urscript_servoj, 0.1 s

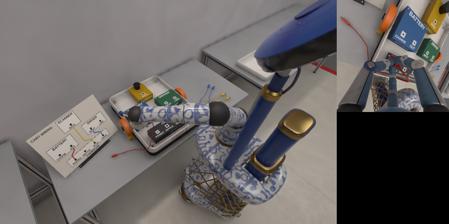R joints 79 -43 121 88 9 61 136, 390 396 997, 42 -22 -88, -2 -97 23, 4, tips 0 -5 145, 11 6 146, -11 6 146. Torso joints 504. Base. Camera -183 661 1824, 50 -41 -76, -63 -78 1
servoj([1.3783, -0.7550, 2.1139, 1.5331, 0.1636, 1.0630, 2.3778])
rq_move(248)
set_thumb([0.000, -0.005, 0.145])
set_index([0.011, 0.006, 0.146])
set_middle([-0.011, 0.006, 0.146])
set_torso([0.504])
set_base([0.000, 0.000, 0.0000])

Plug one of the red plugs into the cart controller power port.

servoj([1.4842, -0.8277, 2.1776, 1.4605, 0.1802, 1.2529, 2.3310])
rq_move(242)
set_thumb([0.000, -0.001, 0.143])
set_index([-0.017, -0.001, 0.127])
set_middle([0.018, -0.001, 0.127])
